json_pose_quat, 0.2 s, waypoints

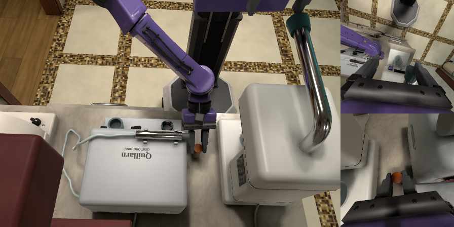R 604 -194 54, 67 1 -74, 1 -100 0, 28. L 420 -60 420, 0 0 -100, 0 100 0, 94. Camera 856 -333 784, -46 8 -89, 6 100 5
{"right": {"position": [0.604, -0.194, 0.054], "rotation": [0.002, -0.934, -0.004, -0.358], "gripper": 0.028}, "left": {"position": [0.420, -0.060, 0.420], "rotation": [0.000, 0.000, -1.000, 0.000], "gripper": 0.094}}

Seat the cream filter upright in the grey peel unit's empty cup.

{"right": {"position": [0.588, -0.194, 0.079], "rotation": [0.000, -0.934, 0.003, -0.358], "gripper": 0.023}}
